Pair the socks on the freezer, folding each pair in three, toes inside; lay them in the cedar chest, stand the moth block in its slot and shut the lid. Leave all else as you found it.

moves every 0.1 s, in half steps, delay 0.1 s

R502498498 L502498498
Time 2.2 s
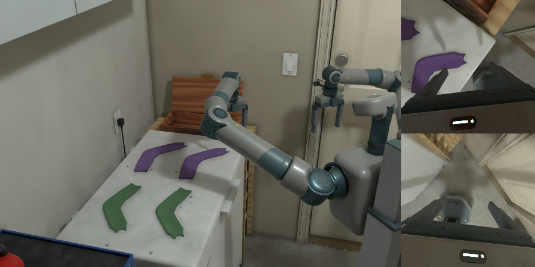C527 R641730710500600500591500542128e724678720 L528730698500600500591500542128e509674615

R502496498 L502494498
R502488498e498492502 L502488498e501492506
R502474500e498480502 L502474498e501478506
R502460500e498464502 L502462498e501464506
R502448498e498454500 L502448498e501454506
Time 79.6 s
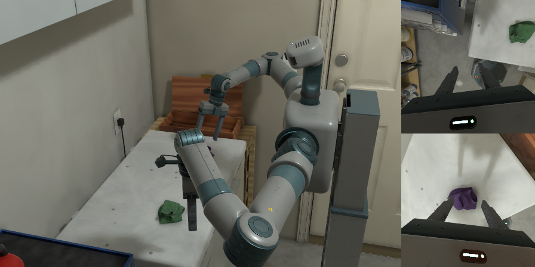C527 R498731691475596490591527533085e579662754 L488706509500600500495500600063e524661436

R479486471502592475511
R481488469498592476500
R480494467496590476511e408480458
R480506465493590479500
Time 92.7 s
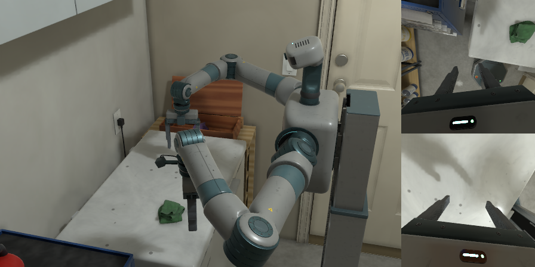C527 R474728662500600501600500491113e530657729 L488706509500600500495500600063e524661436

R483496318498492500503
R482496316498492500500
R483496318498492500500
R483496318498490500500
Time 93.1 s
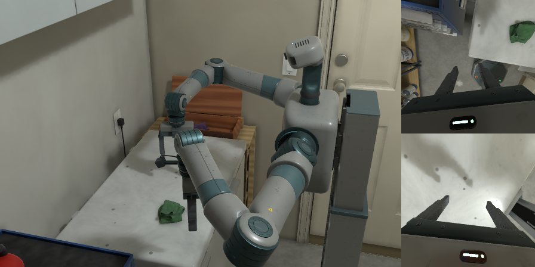C527 R471728632500600501600500495116e513655709 L488706509500600500495500600063e524660436

R483496318498490502500
R483496318498490502500e439498338
R483498320498492502503e451498336
R482510327498492502500
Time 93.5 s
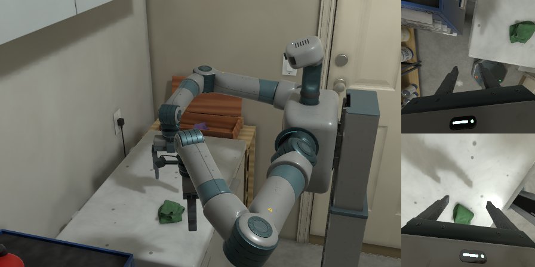C527 R467727602501600501600499501116e500655684 L488706509500600500495500600063e524660436

R485524344498492502500
R489528392
R495522444
hold
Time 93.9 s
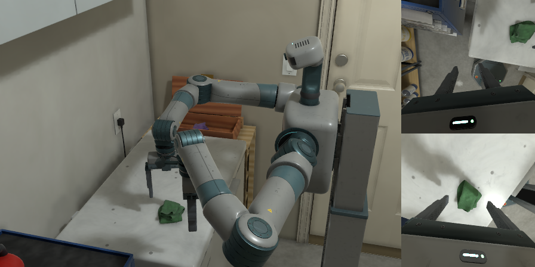C527 R464731579501600501600499505119e494657659 L488706509500600500495500600063e524660436

hold
hold
hold
hold
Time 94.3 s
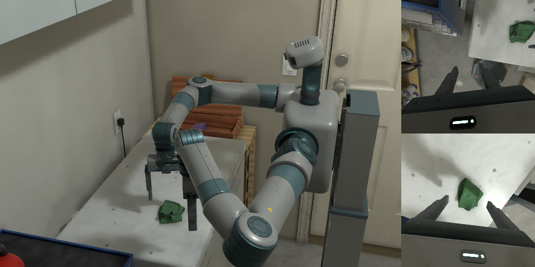C527 R464732578500600501600500505119e494658657 L488706509500600500496500600063e524660436

R510528500500500500497
R519558503
R521576503
R512572502
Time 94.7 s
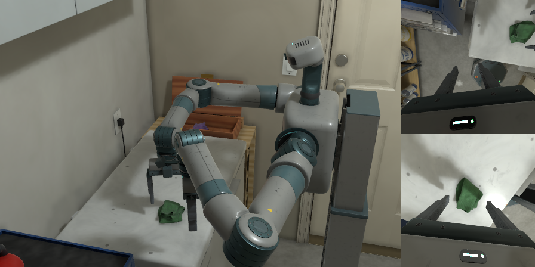C527 R466737578500600501600500505116e494660657 L488706509500600500495500600063e524660436

R508566501
R504560501498500500460
R504544501500500500460
R502522502500500500460
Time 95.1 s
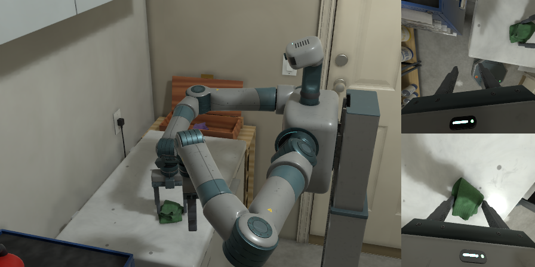C527 R467749578500600500600500505075e494667657 L488706509500600500495500600063e524660436

R502506502500500500460
R502500502500500500471
hold
R502494502
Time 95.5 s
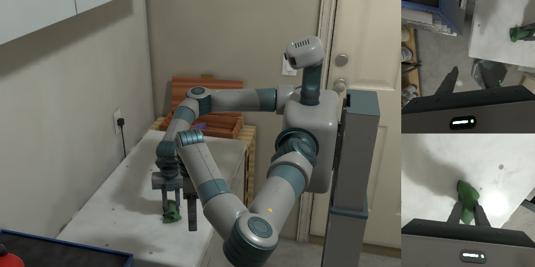C527 R467750578500600501600500505030e494669657 L488706509500600500495500600063e524660436

R502462502
R503426504
R507398515
R514394536500502500500
